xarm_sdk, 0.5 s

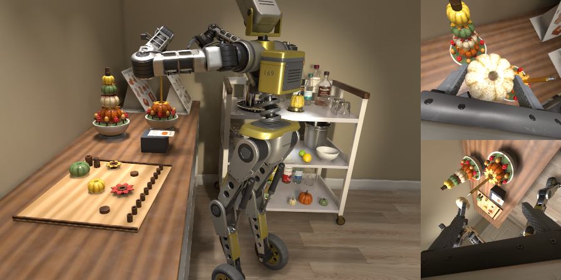R 557 -97 395, -12 75 -65, -26 -65 -71, 110. L 495 282 336, 60 12 -79, 20 -98 0, 83. Base. Camera -742 1089 520, 66 -67 -34, -71 -71 4
right.set_servo_cartesian([557.4, -96.9, 394.8, -132.5, 16.1, -5.1])
right.set_gripper_position(850)
left.set_servo_cartesian([494.8, 281.5, 336.0, -179.9, -37.8, 11.5])
left.set_gripper_position(639)
base.move(0.0, 0.0, 0.0)

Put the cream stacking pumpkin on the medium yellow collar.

right.set_servo_cartesian([557.3, -97.0, 395.0, -132.4, 16.1, -5.0])
left.set_servo_cartesian([538.6, 174.2, 367.3, -179.9, -38.0, -2.4])
left.set_gripper_position(603)
base.move(-0.3, 0.0, 0.0)
